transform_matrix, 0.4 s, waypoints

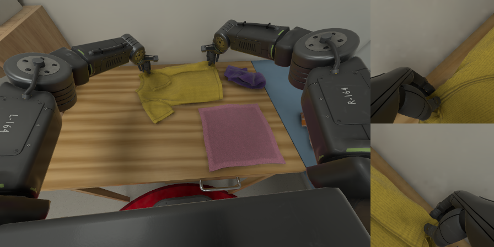R 725 -186 834, 0 0 -100, 100 5 0, 0, tips 14 37 101, 16 50 105, 4 49 105, -11 46 103, -24 48 93. L 728 114 804, -1 0 -100, -100 5 1, 0, tips 18 -41 100, 17 -54 106, 4 -45 103, -11 -48 102, -24 -49 93. Base. Head -6 57. Camera 124 -7 1264, 53 -5 -84, -10 -100 0
right matrix: -0.046 0.999 -0.002 0.725 0.999 0.046 0.000 -0.186 0.000 -0.002 -1.000 0.834; gripper: 0.000; thumb: 0.014 0.037 0.101; index: 0.016 0.050 0.105; middle: 0.004 0.049 0.105; ring: -0.011 0.046 0.103; little: -0.024 0.048 0.093
left matrix: -0.046 -0.999 -0.005 0.728 -0.999 0.046 0.000 0.114 0.000 0.005 -1.000 0.804; gripper: 0.000; thumb: 0.018 -0.041 0.100; index: 0.017 -0.054 0.106; middle: 0.004 -0.045 0.103; ring: -0.011 -0.048 0.102; little: -0.024 -0.049 0.093
base: 0.000 0.000 0.000
head: -0.100 1.000

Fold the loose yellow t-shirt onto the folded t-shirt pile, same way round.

right gripper: 0.028; thumb: 0.012 0.019 0.104; index: 0.018 0.060 0.105; middle: 0.003 0.060 0.105; ring: -0.011 0.059 0.102; little: -0.023 0.061 0.092
left matrix: -0.046 -0.999 -0.006 0.728 -0.999 0.046 0.000 0.114 0.000 0.006 -1.000 0.804; gripper: 0.029; thumb: 0.012 -0.019 0.104; index: 0.017 -0.059 0.105; middle: 0.004 -0.060 0.105; ring: -0.010 -0.059 0.102; little: -0.023 -0.060 0.092
head: -0.100 0.998
